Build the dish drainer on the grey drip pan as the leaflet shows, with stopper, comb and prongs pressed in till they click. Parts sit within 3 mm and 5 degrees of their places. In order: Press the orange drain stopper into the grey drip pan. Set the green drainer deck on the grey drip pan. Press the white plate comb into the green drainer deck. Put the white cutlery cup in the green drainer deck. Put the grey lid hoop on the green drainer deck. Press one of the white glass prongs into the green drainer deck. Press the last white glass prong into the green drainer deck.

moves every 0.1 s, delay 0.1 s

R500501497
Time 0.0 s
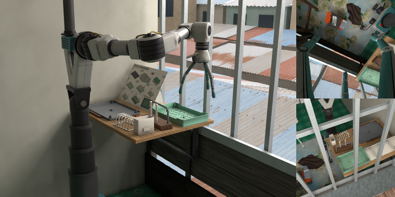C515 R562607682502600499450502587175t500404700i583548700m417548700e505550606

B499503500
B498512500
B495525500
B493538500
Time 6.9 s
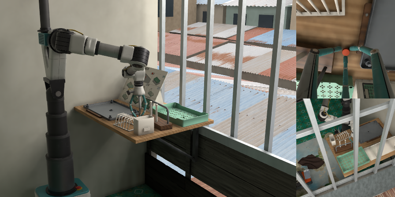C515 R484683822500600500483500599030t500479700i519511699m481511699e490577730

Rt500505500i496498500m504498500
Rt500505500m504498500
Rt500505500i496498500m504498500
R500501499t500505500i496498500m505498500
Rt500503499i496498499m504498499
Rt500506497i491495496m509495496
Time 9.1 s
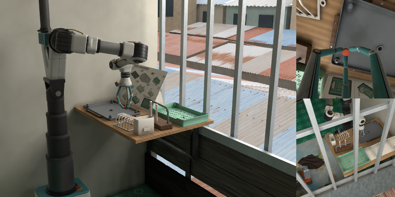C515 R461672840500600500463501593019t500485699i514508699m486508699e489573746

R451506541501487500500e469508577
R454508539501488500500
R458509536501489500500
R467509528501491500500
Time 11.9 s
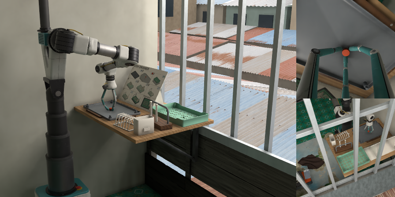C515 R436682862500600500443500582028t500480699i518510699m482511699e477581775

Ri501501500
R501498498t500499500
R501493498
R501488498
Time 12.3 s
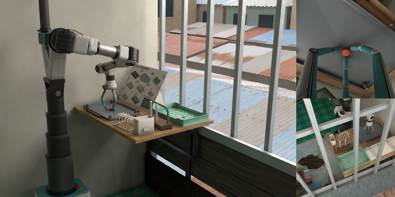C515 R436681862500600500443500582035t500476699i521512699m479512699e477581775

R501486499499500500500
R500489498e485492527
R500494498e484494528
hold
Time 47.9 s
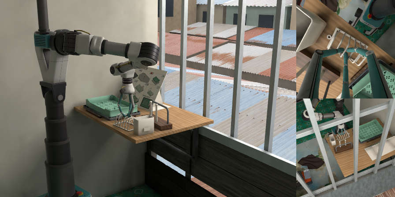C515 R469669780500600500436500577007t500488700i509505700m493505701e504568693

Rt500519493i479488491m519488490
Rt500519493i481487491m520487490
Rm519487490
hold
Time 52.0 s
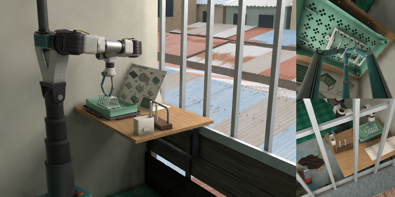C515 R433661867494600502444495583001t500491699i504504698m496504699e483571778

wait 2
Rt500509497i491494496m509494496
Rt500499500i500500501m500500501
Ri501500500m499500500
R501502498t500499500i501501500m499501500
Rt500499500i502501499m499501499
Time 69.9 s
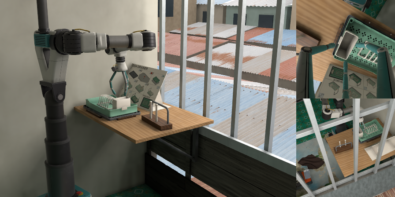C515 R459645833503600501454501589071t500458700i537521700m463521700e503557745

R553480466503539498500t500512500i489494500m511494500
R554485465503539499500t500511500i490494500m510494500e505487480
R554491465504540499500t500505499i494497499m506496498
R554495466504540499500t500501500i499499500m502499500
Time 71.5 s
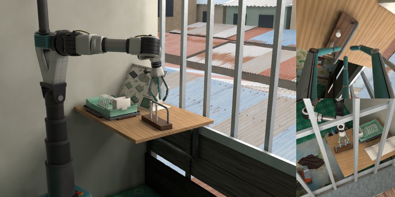C515 R518647795512599506587486547034t500477699i520511699m480512699e506560695

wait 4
R499502500
hold
hold
R500501499
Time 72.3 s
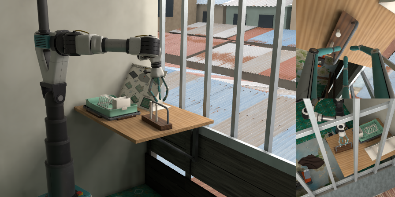C515 R518647795512599506587486547034t500477699i520511699m480512699e506560695

hold
R501501499
R501505499
R501512500
R501518500t500505500i496498500m504498500e504500524
R501522500501499500500t500504499i494497499m506497499
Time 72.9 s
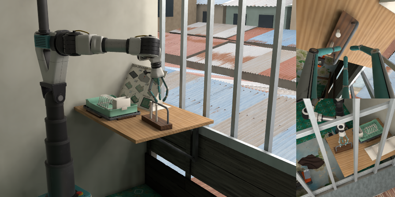C515 R518648795512599506587486547034t500477699i520511699m480512699e506560695

R501518500t500501500i499499500m501499500
R500512499t500503499i497498499m503498499
Rt500509498i490495497m510494497
Rt500501500i498499500m502499500
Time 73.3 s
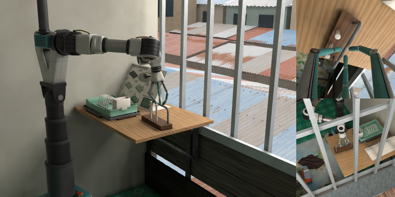C515 R518654795512599507587486547026t500480699i517509699m483510699e506562696

Rt500503500i494497499m506497499
Rt500508497i490493496m510494496
Rt500515495i482489493m518489493
Rt500514495
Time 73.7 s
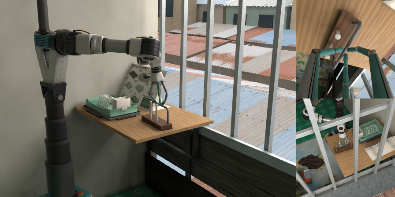C515 R518654795513599507587486547011t500485698i509506697m492506697e506562696

Rt500514496i488491495m512491495
Ri488491495
Rt500514496
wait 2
R501494499
R501485499
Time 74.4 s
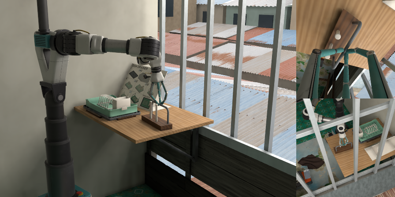C515 R518654795513599507587486547005t500487698i505505697m496505696e506562695

R500474500
R498466501500499501500
R494458507499497501500
R488452513499494501500e506475532
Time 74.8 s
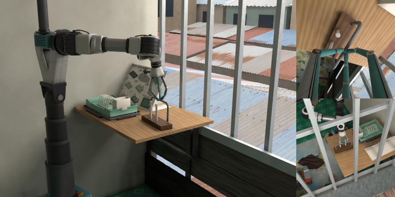C515 R517645796512599507587486548005t500487698i505505697m496505696e506560694

R478452524499489501500
R470456532499485501500
R463464539498481501500
R460472544498479501500
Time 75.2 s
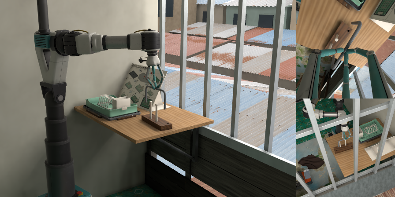C515 R510628804511599508580487559005t500487698i505505697m496505696e507553699

R457480546498478502500e500479577
R455485548499478502500
R454489548499477502500
R452492548500477501500
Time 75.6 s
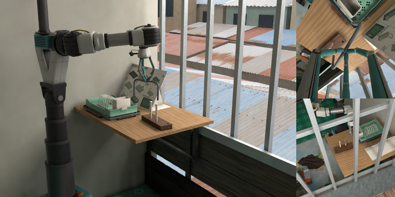C515 R497622819508599507565489575005t500487698i505505697m496505696e508549715

R452495548500477501500
R452499546500477501500e481492583
R451502546500477501500e477493582
R451505545501477501500e472494583
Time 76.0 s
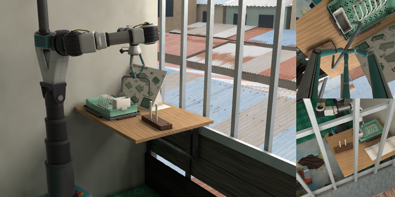C515 R478619838504600508539491592005t500487698i505505697m496505696e506547734

R450508545501477501500
R450510544501477501500
R450511543501477501500
R450513543501477501500
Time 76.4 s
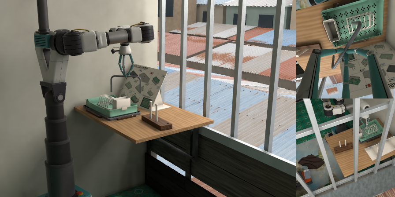C515 R463621852501600509516491598005t500487698i505505697m496505696e500547752

R450515542502477501500e451507577
R450517542502477501500e448508572
R450518541502477501500e443510571
R450519540502477501500e438512570
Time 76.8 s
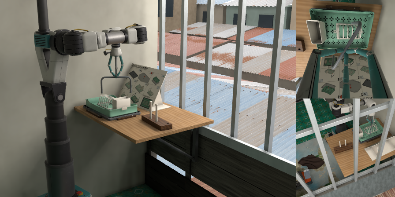C515 R443627870497600510486490598005t500487698i505505697m496505696e491550770

R450519540503478500500
R450519540503478500500
R452519538503479500500
R455518535503480500500
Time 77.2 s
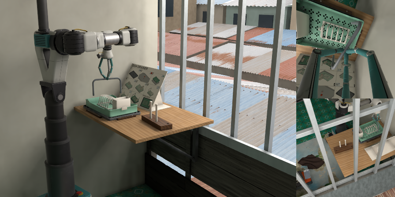C515 R426633884494599510460488591005t500487698i505505697m496505696e478555785

R464515528503484500500
R474513519502488500500
R487508510502493500500
hold
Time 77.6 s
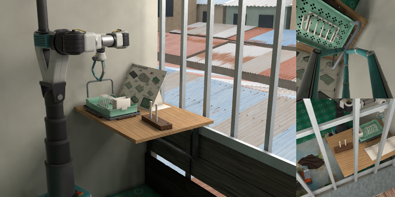C515 R414638895492599511444487582005t500487698i505505697m496505696e465559795

R500502499
hold
hold
R501503497501500501500
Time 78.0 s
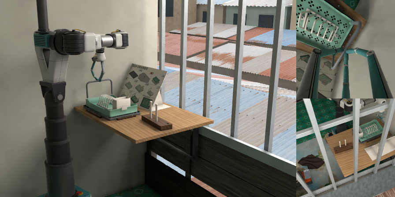C515 R413638895492599512443486581005t500487698i505505697m496505696e464560796

R500506496502499502500e469503518
R500510496502499502500
R501512497
R502514497501500501500
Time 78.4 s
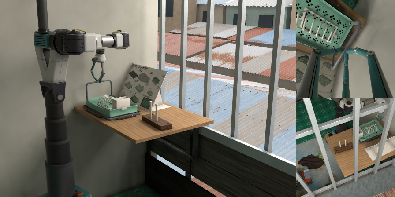C515 R413640895490599513443484580005t500487698i505505697m496505696e465560795

R502514498
R502514498
R501513498
R500510497
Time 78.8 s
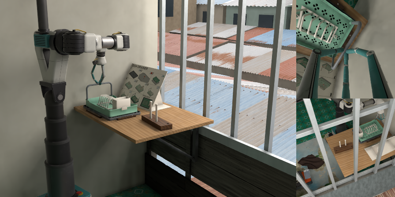C515 R413645895489598514443483580005t500487698i505505697m496505696e465563795

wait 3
Rt500512496i490492495m510492495
Rt500504499i500497499m500497499
Rt500495501i510503502m490503502
Rt500492502i514506503m486506503
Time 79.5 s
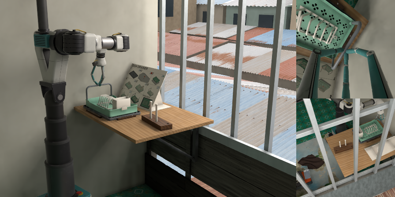C515 R413646895489598514443483580005t500487698i505505697m496505696e465564795

Rt500492501i515506503m485506503
Ri508504502m492504502
Rt500499500i502501500m498501500
hold
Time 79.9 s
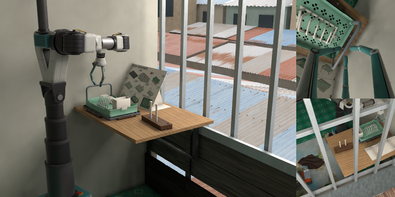C515 R413646895489598514443483580032t500478699i520511700m480511699e465564795

R502496498i499499500m501499500
R502488498
R504480496
R507477491
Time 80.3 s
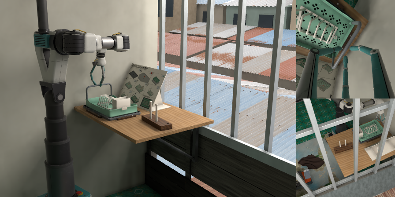C515 R413645895489598514443483580031t500478700i519511700m481511700e465564795

R516479482499499499500
R527483471e498487503
R538488461498498499500e508488495
R544493454498498499500e515490488
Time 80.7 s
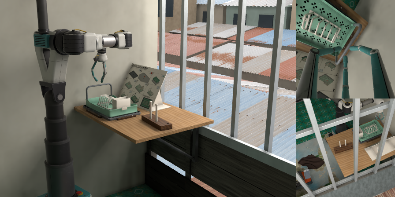C515 R417637890490599513442483580030t500478700i519511700m481511700e471559791

R547497450498498498500
R547502449498498498500
R547504449497498498500
R547505449497497498500e513497484
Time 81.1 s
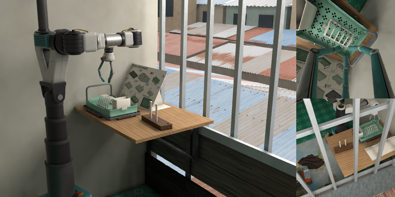C515 R432635874492599512440486579030t500478700i519511700m481511700e486557777

R548505449e514495481
R548505449498497498500
R548506449497498498500
R548506449497497498500
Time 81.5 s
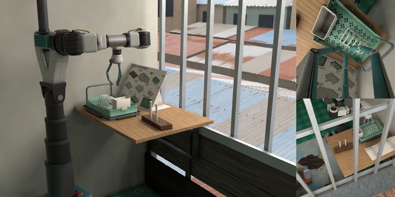C515 R447637857494599509438489577030t500478700i519511700m481511700e497556760

R548506449e509496479
R548507449498498499500e508496479
R548507450498498498500e507495478
R547508449497497498500e506496478
